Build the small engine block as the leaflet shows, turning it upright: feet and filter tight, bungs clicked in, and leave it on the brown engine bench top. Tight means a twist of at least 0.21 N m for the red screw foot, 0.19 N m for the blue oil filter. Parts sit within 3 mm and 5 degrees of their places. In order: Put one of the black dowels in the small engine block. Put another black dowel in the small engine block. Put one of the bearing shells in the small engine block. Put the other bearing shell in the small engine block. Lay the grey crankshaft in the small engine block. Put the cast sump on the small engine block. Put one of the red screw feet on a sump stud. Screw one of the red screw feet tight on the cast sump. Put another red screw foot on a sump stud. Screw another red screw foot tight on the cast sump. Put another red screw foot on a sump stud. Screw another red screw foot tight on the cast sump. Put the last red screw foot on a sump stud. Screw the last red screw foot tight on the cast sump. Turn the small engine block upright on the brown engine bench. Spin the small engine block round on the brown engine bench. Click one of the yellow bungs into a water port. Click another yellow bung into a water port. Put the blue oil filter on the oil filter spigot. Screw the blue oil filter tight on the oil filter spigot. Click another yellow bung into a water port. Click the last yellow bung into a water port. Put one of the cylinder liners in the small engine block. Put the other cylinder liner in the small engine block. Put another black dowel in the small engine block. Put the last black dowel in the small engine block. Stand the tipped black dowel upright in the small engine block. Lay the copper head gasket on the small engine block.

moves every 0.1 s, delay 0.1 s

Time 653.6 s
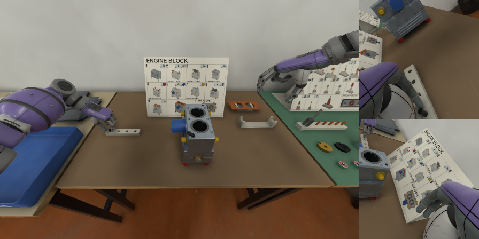C545 R577552338500600500429499571071t515504624i524589625m506589625r490540566e617532258 L415606345500600500400500501007t515470625i516439626m507457574r490460566e396552277 E500545

Lt500494500i500506500
Lt500495500i501507500
Lt500494500i501504500
Lt500495498i501507497
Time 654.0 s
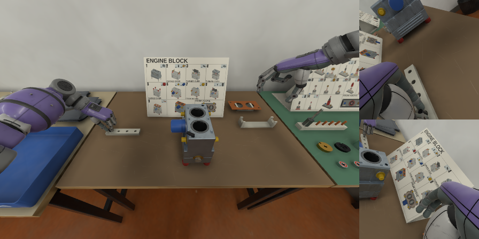C545 R577552338500600500429499571071t515504624i524589625m506589625r490540566e617532258 L415605345500600500400500501001t515466625i516443627m507457574r490460566e396552277 E500545

Lt501490496i502513495m500500497r500500497
Lt502485494i503516493
L499499500m500500497r500500497
L498497500i502513494m500500497r500500497
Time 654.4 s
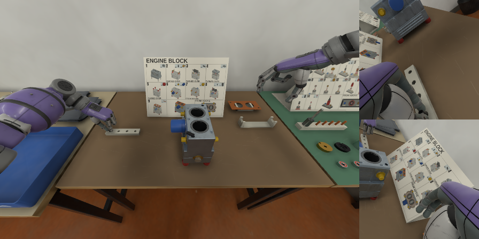C545 R577553338500600500429499571071t515504624i524589625m506589625r490540566e617532258 L415605345500600499400500501000t515465624i517446626m507457571r490460563e396552277 E500545

L499493500i501514494m500500497r500500497
L499489500i501515494m500500497
L500487500m500500497r500500497
L500490500
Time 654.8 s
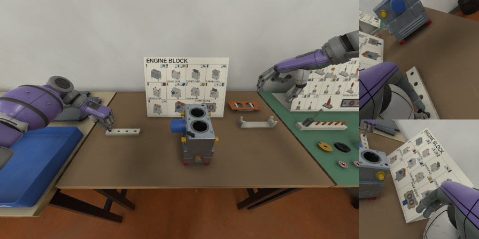C545 R577552338500600500429499571071t515504624i524589625m506589625r490540566e617532258 L414602345500600500400500500000t514464624i516445626m507457568r490460560e396551277 E500545

L500495500m500500497r500499497
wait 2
Lm500499498r500499499
hold
L504498500500499500500
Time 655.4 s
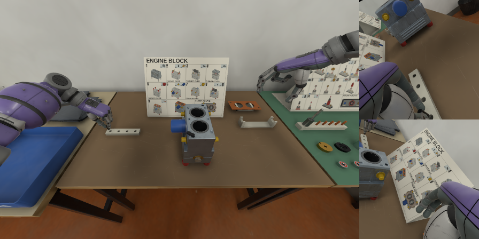C545 R577552338500600500429500571071t515504624i524589625m506589625r490540566e617532258 L414600345500600500400500501000t514464624i516445626m507456565r490458557e395550277 E500545

L509496500500498500500t504486495m500499499r500499499
L519491500500495500500e494497494
L531485500501491500500
L540480499501488500500
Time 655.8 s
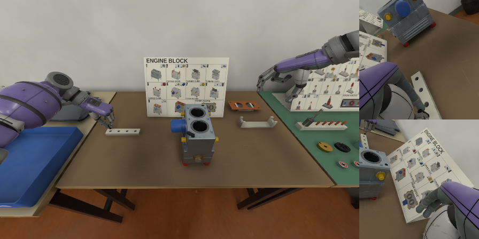C545 R577553338500600500429500571071t515504624i524589625m506589625r490540566e617532258 L418598345499600499400499497000t515464624i516445626m507455563r490457556e394549275 E500545

R500500500 L545479499500487500500
L546477500500487500500
L548476500500487499500
L547477499500487499500
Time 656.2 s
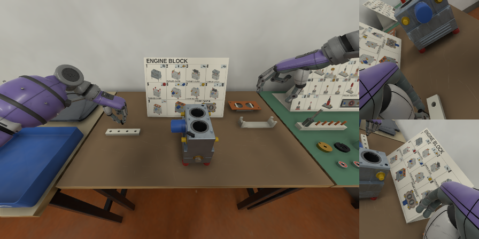C545 R577553338500600500429500571071t515504624i524589625m506589625r490540566e617532258 L437590345498600500402498479000t516464624i516445626m507455563r490457556e392549273 E500545

L546478499500487500500e506493509
L547477500501487500500e508492512
L548477500501487500500e512493515
L547478499500487499500e516494518
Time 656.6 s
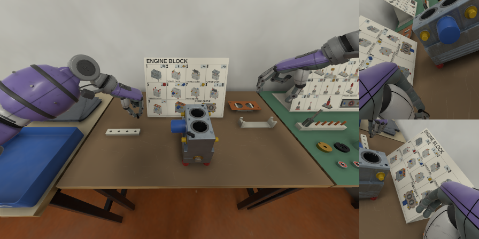C545 R577553338500600500429500571071t515504624i524589625m506589625r490540566e617532258 L459579344498600500409498458000t516464624i516445626m507455563r490457556e396546279 E500545

L548476499500486499500
L547477499500486500500t502487496
L546477500501487500500
L547477500501487500500
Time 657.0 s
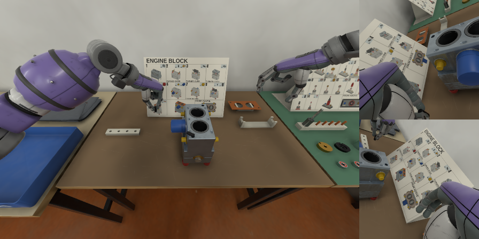C545 R577552338500600500429500571071t515504624i524589625m506589625r490540566e617532258 L480569344498600500419499441000t516464624i516445626m507455563r490457556e406542288 E500545

L546478499500487500500
L548477499500487500500
L548477499500487500500e539480520
L547478500501486500500
